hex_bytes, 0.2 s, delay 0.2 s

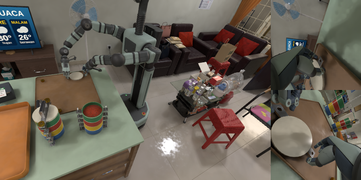R -466 786 939, -15 99 -7, 43 0 -90, 25, tips 13 13 104, 13 65 105, 5 37 62, -8 34 56. L -335 783 997, -37 91 -18, 43 0 -91, 25, tips 13 -13 104, 13 -65 105, 5 -37 62, -8 -34 56. Base. Camera 810, 10 67 73, 99 -15 0

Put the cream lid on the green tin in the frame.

800800800800800800B1480080080080080080080080080080080080080480C7FF800800800B10800800800800800800800800800800800800800800800
